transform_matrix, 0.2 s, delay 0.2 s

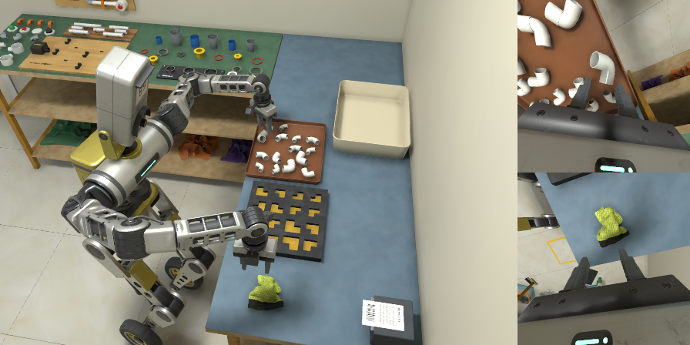R 533 -110 184, 0 0 -100, 97 26 0, 55. L 239 563 61, 7 0 -100, -91 41 -7, 42. Base. Camera 855 -704 1292, -31 61 -73, 90 44 -2
right matrix: -0.257 0.966 -0.001 0.533 0.966 0.257 0.003 -0.110 0.003 0.000 -1.000 0.184; gripper: 0.055
left matrix: -0.412 -0.908 0.074 0.239 -0.911 0.413 -0.002 0.563 -0.028 -0.068 -0.997 0.061; gripper: 0.042
base: 0.000 0.000 0.000

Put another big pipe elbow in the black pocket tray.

left matrix: -0.451 -0.803 0.389 0.222 -0.875 0.484 -0.013 0.563 -0.178 -0.346 -0.921 0.062
